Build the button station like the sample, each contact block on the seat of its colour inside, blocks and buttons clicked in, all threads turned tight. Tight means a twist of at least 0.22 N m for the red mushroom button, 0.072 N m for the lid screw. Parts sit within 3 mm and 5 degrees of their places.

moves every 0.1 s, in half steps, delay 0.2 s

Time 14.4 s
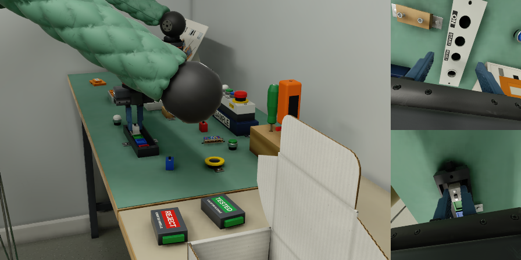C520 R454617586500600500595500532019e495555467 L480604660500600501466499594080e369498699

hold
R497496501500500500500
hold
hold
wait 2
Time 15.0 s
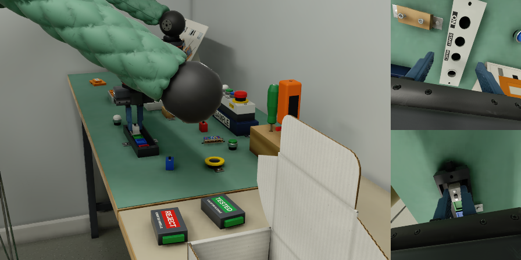C520 R454617586500600500595500532019e495555467 L480603660500600501466499594080e369498699

hold
hold
hold
R497496501500500500510
R497496501500500500508
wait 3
R496484498
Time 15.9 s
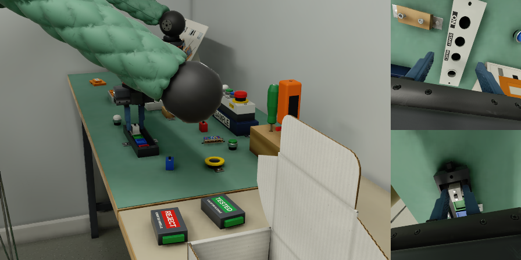C520 R454617586500600500595500532027e495555468 L480603660500600501466499594080e369498699

R496462498
R500450500
R505450503498500499517
R520464506
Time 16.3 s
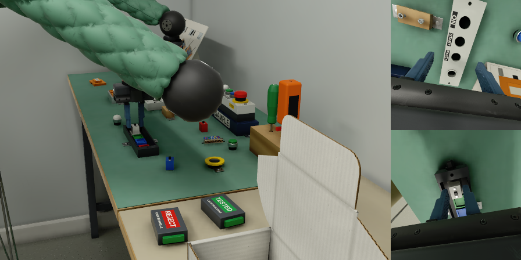C520 R454612586500600500595500532027e496553468 L480603660500600501466499594080e369498699

R540480509500502500500
R565492513
R586494517
R597494521500502500500
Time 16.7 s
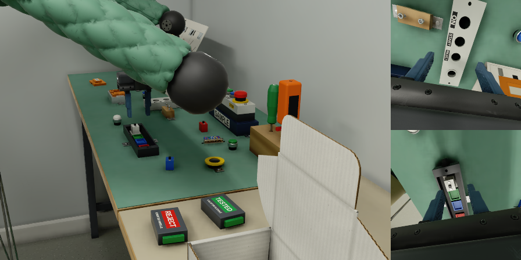C520 R461606587500600499595500531044e498549467 L480603660500600501466499594080e369498699

R602494521
R602494521501502498500
R605492523501502498500
R595494520
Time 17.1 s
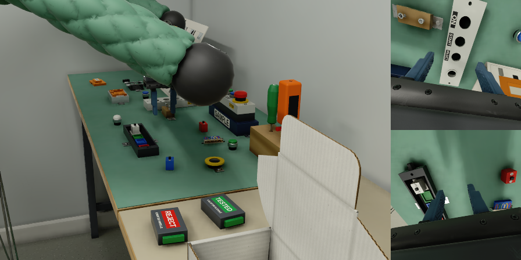C520 R481606591500600499595501530044e501544467 L480603660500600501466499594080e369498699

R587498518500502500500
R563504512
R543510509
R518512505501500498500
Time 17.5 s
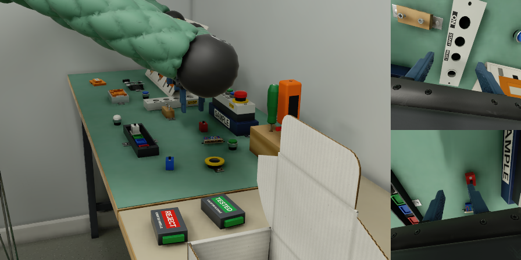C520 R501605595499600499596501529044e502542469 L480603660500600501466499594080e369498699

hold
hold
R498496499
hold
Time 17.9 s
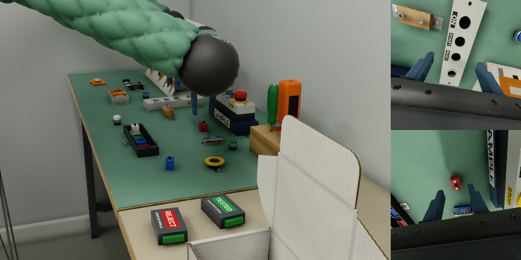C520 R505608596500600500596500529044e502542470 L480603660500600501466499594080e369498699

hold
hold
Re506490514
Re514474516
R497496501e519462519
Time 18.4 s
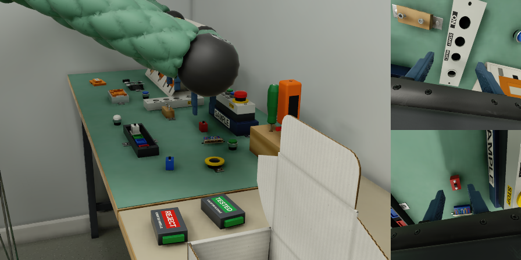C520 R506608596500600500596500529044e503541470 L480603660500600501466499594080e369498699

Re521458520
Re520456522
Re519458521
Re516460522
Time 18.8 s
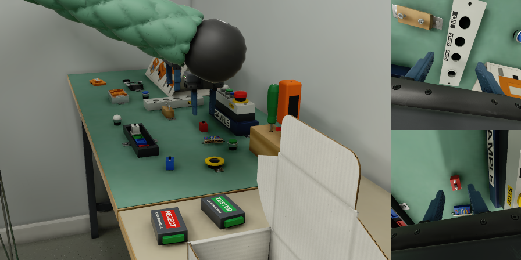C520 R505608596500600500596500529044e507532471 L480603660500600501466499594080e369498699

Re516460522
hold
hold
hold
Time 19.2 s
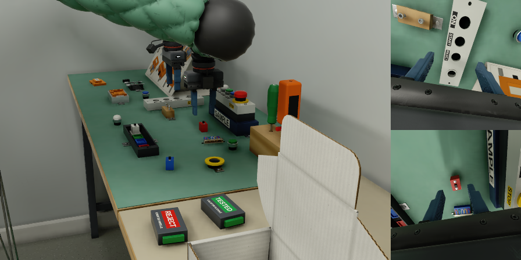C520 R506608596500600500596500529044e510523473 L480603660500600501466499594080e369498699

R497508501
R496524500
R496536500
R498538499
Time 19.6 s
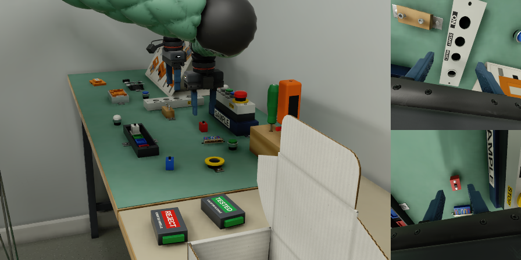C520 R505609596500600500596500529044e510525473 L480603660500600501466499594080e369498699

R498534499
R496524500
R496512500e500506518
hold
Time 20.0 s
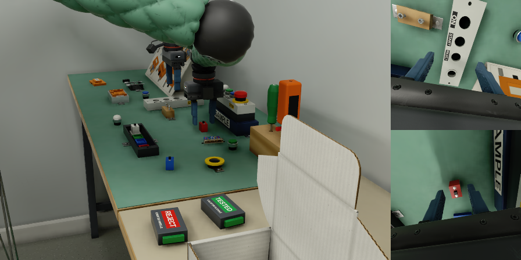C520 R506617596500600500596500529044e509528474 L480603660500600501466499594080e369498699

hold
R497496501
R497496501500500500460
R497496501500500500460
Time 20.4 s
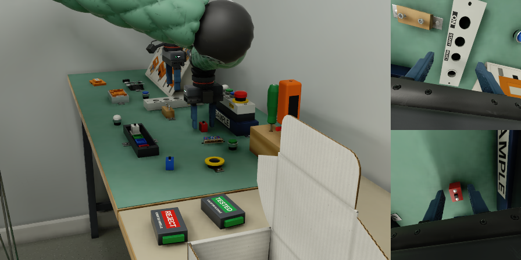C520 R505618596500600500596500529044e509527474 L480603660500600501466499594080e369498699

R497496501500500500462
hold
R496494498
R493476496
R487456491
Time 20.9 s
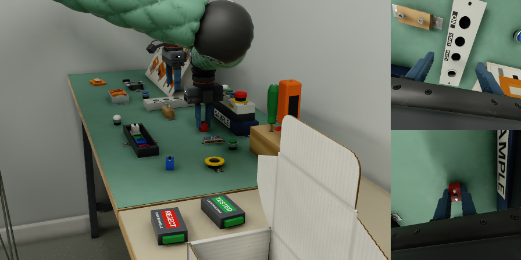C520 R505618596500600500596500529019e509527474 L480603660500600501466499594080e369498699

R473452475
R453464456
R434478437
R423486427500498500500
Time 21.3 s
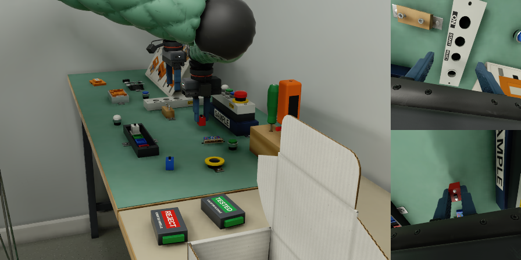C520 R502611592500600500596500529019e509524468 L480603660500600501466499594080e369498699

R416490419
R414490418499498502500e489492447
R415492420499498502500e488492449
R418490424e487492451
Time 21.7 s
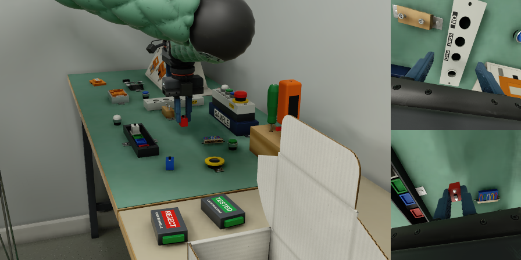C520 R486609577500600501595499530019e506522454 L480603660500600501466499594080e369498699

R422494428498498499500
R433498438
R451506455500498500500
R470510471
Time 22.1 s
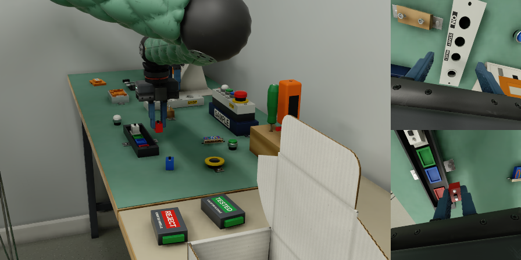C520 R470607562501600500595499531019e503521444 L480603660500600501466499594080e369498699

R483508485
hold
hold
hold
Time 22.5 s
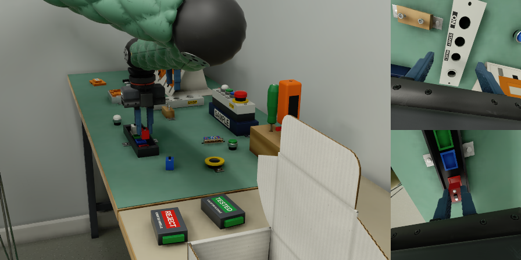C520 R464609556500600500595500532019e502522441 L480603660500600501466499594080e369498699

hold
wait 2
R498512499499500502500
R498524499
R497528501
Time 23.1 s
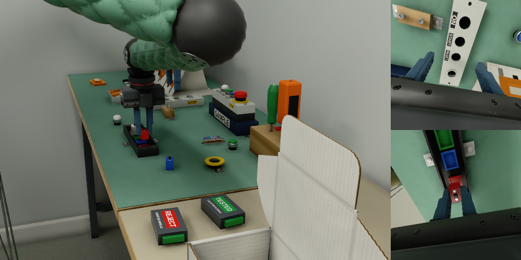C520 R464610556500600500595500532019e502522441 L480603660500600501466499594080e369498699

R497520501
R498512499500498500500
R499506497
R500502500
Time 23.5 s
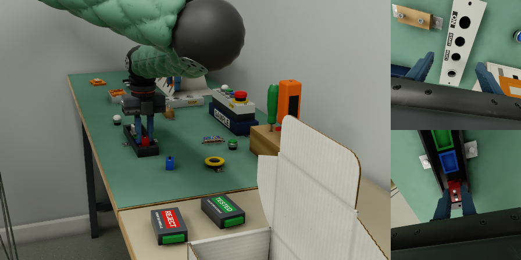C520 R464615556499600500595501532019e501524441 L480603660500600501466499594080e369498699

R496500503
hold
R495500502
R494500499
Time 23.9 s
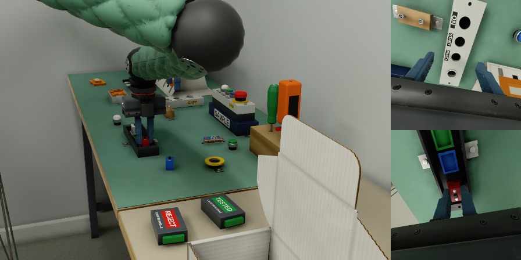C520 R464616556499600500595501533019e501525442 L480603660500600501466499594080e369498699

R495502497
R496506498500500500500
R497508501
R497510501
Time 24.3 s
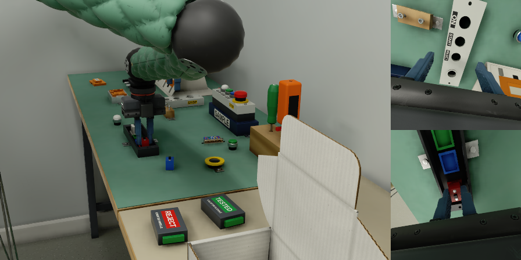C520 R464617556499600500595501532019e501525441 L480603660500600501466499594080e369498699

R497516501
R497524501
R497528501
hold
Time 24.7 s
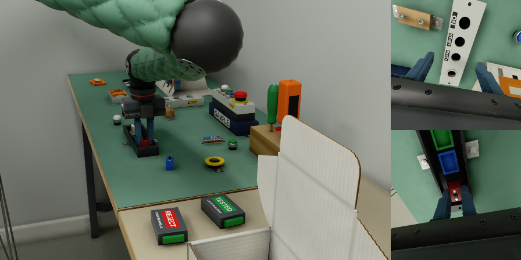C520 R464617556500600500595500532019e501525442 L480603660500600501466499594080e369498699

hold
R497516501
R497504501e504498509
R497498501
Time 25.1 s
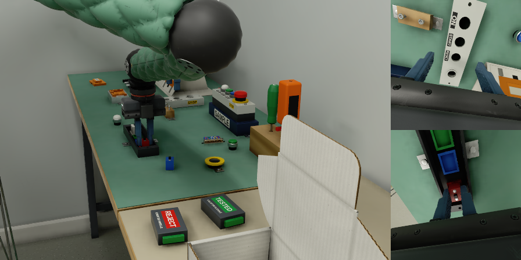C520 R464617556500600500595500532019e501525442 L480603660500600501466499594080e370498699

R497492501
hold
hold
hold
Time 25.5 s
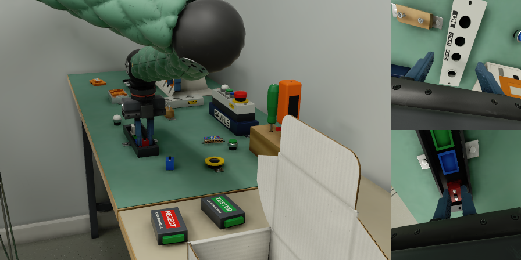C520 R464617556500600500595501532019e502524442 L480603660500600501466499594080e369498699

hold
R497496501
hold
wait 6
R497496501500500500510
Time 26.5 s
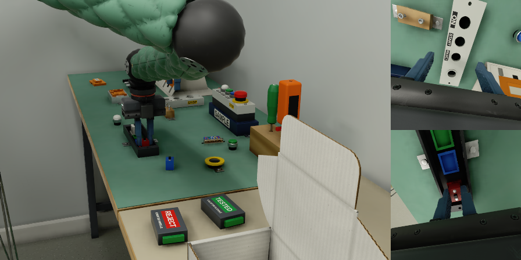C520 R464617556500600500595500532019e502524442 L480603660500600501466499594080e369498699

R497496501500500500508
hold
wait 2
R496486498
R496464498
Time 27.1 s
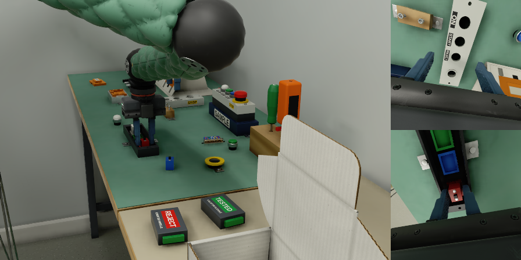C520 R464617556499600500595501532027e502524442 L480603660500600501466499594080e369498699

R498450499
R499448497500500500517
R507460486500504500500
R516476470500508500500
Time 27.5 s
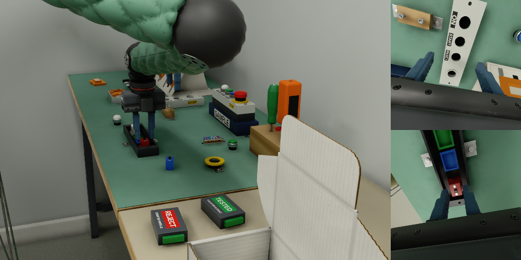C520 R465610556499600500595501532027e502521440 L480603660500600501466499594080e369498699

R527490451500516500500
R537494436500520500500
R546494423498524499500
R551492418498524499500
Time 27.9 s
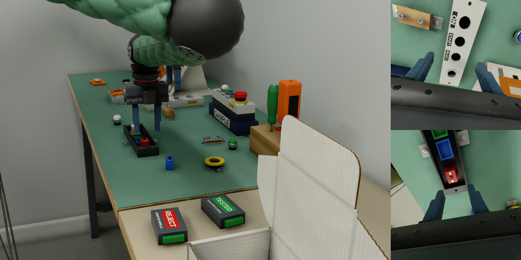C520 R469606549499600500597501525044e498515429 L480603660500600501466499594080e369498699

R546496424500522500500e470456435
R541500433501522498500
R529504452501516498500
R518510469498512499500
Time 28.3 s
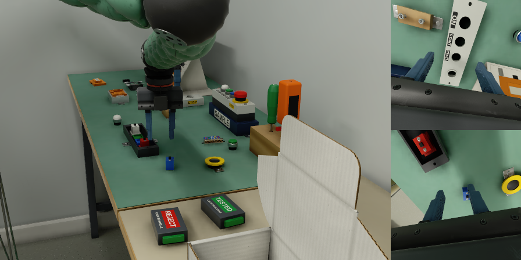C520 R480605531500600500600500507044e491506413 L480603660500600501466499594080e369498699

R508510484
R501506494500504500500
hold
hold
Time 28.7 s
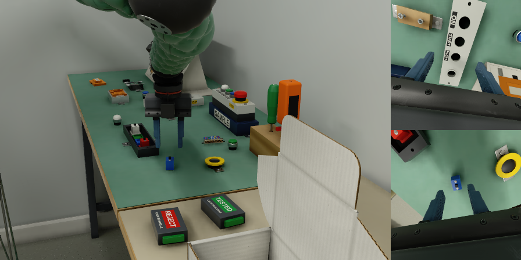C520 R483608527500600500600500501044e489504410 L480603660500600501466499594080e369498699

hold
R497510501
R497524501
R497536501
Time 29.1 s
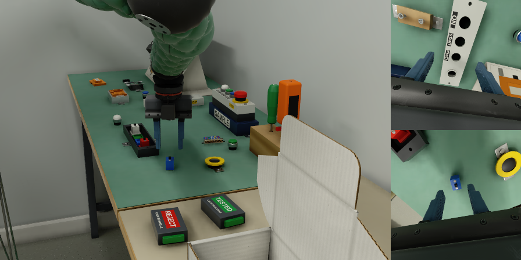C520 R483608526500600500600500500044e489505410 L480603660500600501466499594080e369498699

R497538501
R496534500
R496526498
R496512498
